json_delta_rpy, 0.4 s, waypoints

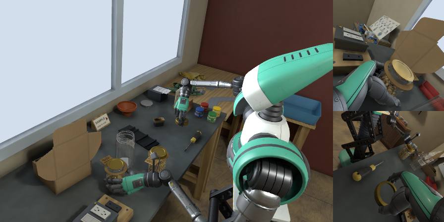R 357 -510 74, -1 0 -100, -2 100 0, 73, tips 14 3 125, 24 90 126, 7 91 125, -10 43 56, -22 42 51. L 543 37 60, 80 -46 -38, -50 -87 1, 91, tips 15 6 124, 21 -99 126, 4 -100 125, -12 -101 122, -28 -95 107. Base. Camera 232 819 862, 15 -86 -49, -97 -23 11

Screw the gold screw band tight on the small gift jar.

{"right": {"position": {"x": 35.5, "y": 98.8, "z": 34.2}, "rotation": {"roll": 0.0, "pitch": 0.0, "yaw": -1.0}, "grip": 0.60, "thumb": {"thumb_x": 0.6, "thumb_y": 16.1, "thumb_z": -0.1}, "index": {"index_x": -0.3, "index_y": -8.0, "index_z": -0.4}, "middle": {"middle_x": -0.3, "middle_y": -8.2, "middle_z": -0.9}, "ring": {"ring_x": -0.1, "ring_y": 0.2, "ring_z": -0.1}, "little": {"little_x": 0.5, "little_y": 0.1, "little_z": 0.3}}, "left": {"position": {"x": -0.1, "y": -1.4, "z": -0.4}, "rotation": {"roll": -0.1, "pitch": 0.0, "yaw": -0.5}, "grip": 0.89, "thumb": {"thumb_x": 0.0, "thumb_y": -6.9, "thumb_z": -0.1}, "index": {"index_x": 0.1, "index_y": -6.7, "index_z": -2.2}, "middle": {"middle_x": 0.0, "middle_y": 2.6, "middle_z": 0.0}, "ring": {"ring_x": 0.0, "ring_y": 8.5, "ring_z": -0.2}, "little": {"little_x": 0.0, "little_y": 8.0, "little_z": 2.0}}, "base": {"forward": -0.1, "left": 0.6, "turn_left": 0.0}}
